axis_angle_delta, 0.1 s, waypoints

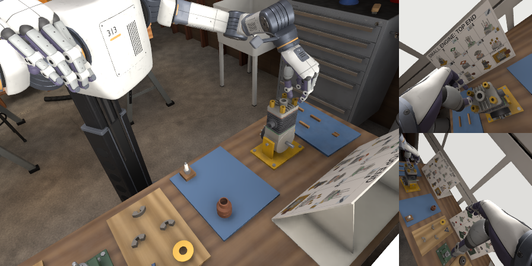R 292 -344 495, 0 0 -100, 100 0 0, 96, tips 15 -12 123, 21 106 124, 4 106 125, -13 107 122, -28 104 102. L 617 88 222, -1 1 -100, -90 44 1, 10, tips 15 -29 125, 15 -64 125, 6 -44 70, -10 -40 65, -21 -39 58. Base. Camera 659 -577 668, -37 65 -67, 91 41 -10

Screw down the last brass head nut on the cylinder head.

right position: 0.0 0.0 -0.1
left position: 0.0 -0.1 -0.3; rotation: 0.00 -0.01 1.00 20.5; gripper: 0.9; thumb: -0.1 0.1 -0.1; index: 0.0 0.1 0.0; middle: 0.0 0.0 0.2; ring: 0.0 0.0 0.1; little: 0.0 0.0 0.2
base: 0.0 0.0 0.0
